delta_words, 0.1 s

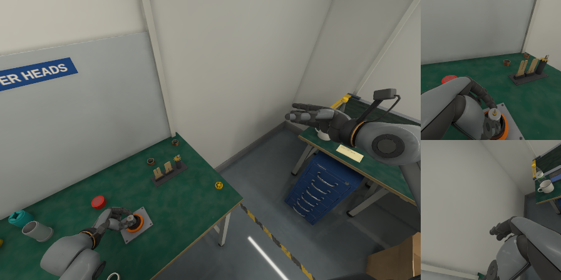R 238 286 402, -85 20 49, 53 34 78, 96, tips 17 -13 122, 29 106 123, 6 107 125, -18 107 121. L -306 663 247, 55 79 27, 56 -11 -82, 8, tips 17 -30 123, 25 -63 124, 6 -45 63, -14 -43 56. Base. Head -10 45. Camera 725, 0 70 71, 100 0 0

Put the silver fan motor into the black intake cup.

R right 1 L down 11 close 8t506477492i498523491m500500500r500500500 B500500500
